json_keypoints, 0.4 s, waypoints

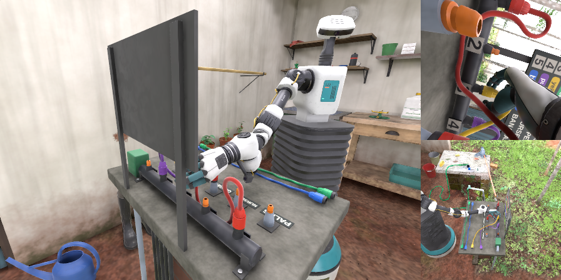R 516 -763 94, -22 -90 -38, 96 -28 9, 34, tips 15 22 124, 24 71 126, 7 72 125, -10 40 66, -22 39 59. Base. Camera 1010 -754 358, -95 13 -29, 13 99 2
{"arm": {"points": [543.3, -655.9, 139.4, 490.4, -755.9, 91.1, 542.3, -771.0, 96.2], "thumb": [15.1, 22.2, 124.4], "index": [23.8, 71.4, 125.6], "middle": [6.5, 71.5, 125.1], "ring": [-9.7, 40.3, 65.7], "little": [-21.8, 39.2, 59.2]}, "base": [0.0, 0.0, 0.000]}

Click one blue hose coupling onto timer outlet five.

{"arm": {"points": [556.9, -605.4, 171.2, 498.7, -700.8, 116.6, 560.9, -720.2, 123.6], "thumb": [15.0, 16.5, 124.4], "index": [23.8, 77.2, 125.6], "middle": [6.5, 77.3, 125.1], "ring": [-9.7, 39.9, 66.0], "little": [-21.7, 39.2, 59.3]}, "base": [-0.1, 0.0, 0.000]}
